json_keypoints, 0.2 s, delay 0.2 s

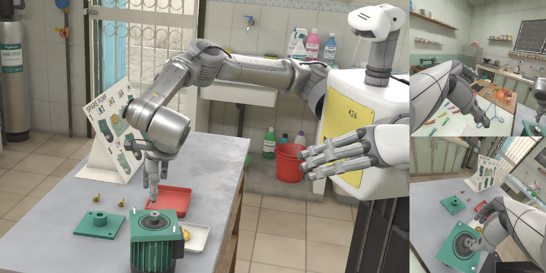R 636 -9 228, 6 0 -100, -11 -99 -1, 52, tips 13 16 134, 26 85 136, 7 85 135, -11 44 71. L 434 416 489, 53 -57 -62, -84 -43 -32, 104, tips 9 10 133, 25 -112 135, 7 -113 135, -11 -113 131. Base. Camera 855 1054 818, -29 -88 -38, -96 29 6
{"right": {"points": [629.2, -9.5, 347.7, 640.4, 26.7, 228.2, 632.1, -45.3, 227.5], "thumb": [13.0, 16.5, 133.8], "index": [25.6, 84.9, 135.6], "middle": [7.0, 85.3, 135.3], "ring": [-11.0, 43.5, 71.0]}, "left": {"points": [370.6, 485.1, 563.6, 381.9, 389.7, 468.7, 486.4, 442.5, 508.8], "thumb": [8.8, 9.9, 133.1], "index": [24.9, -112.5, 134.8], "middle": [6.5, -112.5, 135.3], "ring": [-11.4, -113.2, 131.3]}, "base": [0.0, 0.0, 0.000]}

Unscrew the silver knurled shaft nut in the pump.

{"right": {"points": [628.2, 9.4, 350.1, 635.0, 44.9, 230.1, 621.1, -26.2, 230.2], "thumb": [12.6, 15.9, 133.8], "index": [25.6, 85.0, 135.6], "middle": [7.0, 85.2, 135.3], "ring": [-11.0, 43.5, 71.1]}, "left": {"points": [370.3, 483.9, 564.0, 381.6, 388.4, 469.2, 486.1, 441.1, 509.4]}}
